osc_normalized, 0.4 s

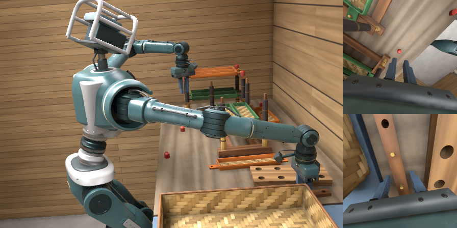R 511 -574 815, 0 0 -100, 37 93 0, 50. L 461 177 1029, 0 0 -100, -100 0 0, 18. Base. Camera -298 -1358 1478, 38 87 -31, 90 -43 -8

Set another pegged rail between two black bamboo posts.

[-0.002, 0.000, -0.003, -0.012, -0.006, -0.001, 0.99, 0.000, 0.000, 0.000, 0.000, 0.000, 0.000, 0.67, 0.000, 0.000, 0.000]
